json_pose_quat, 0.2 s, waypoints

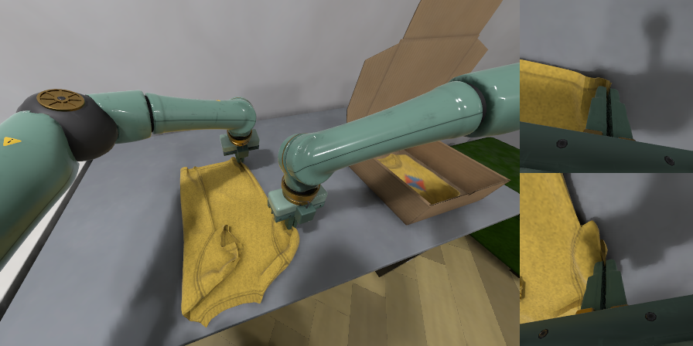R 431 -77 35, 0 -1 -100, 34 -94 1, 2. L 687 69 26, 33 9 -94, 31 -95 1, 3. Base. Head 0 45. Camera 217 0 423, 71 0 -71, 0 -100 0
{"right": {"position": [0.431, -0.077, 0.035], "rotation": [0.003, 0.985, 0.172, -0.001], "gripper": 0.002}, "left": {"position": [0.687, 0.069, 0.026], "rotation": [0.020, -0.973, -0.155, -0.171], "gripper": 0.003}, "base": [0.000, 0.000, 0.000], "head": [-0.001, 0.786]}

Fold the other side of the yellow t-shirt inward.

{"right": {"position": [0.430, -0.077, 0.048], "rotation": [0.008, 0.988, 0.155, -0.002], "gripper": 0.000}, "left": {"position": [0.687, 0.071, 0.032], "rotation": [0.021, -0.973, -0.155, -0.171], "gripper": 0.005}, "head": [0.000, 0.785]}
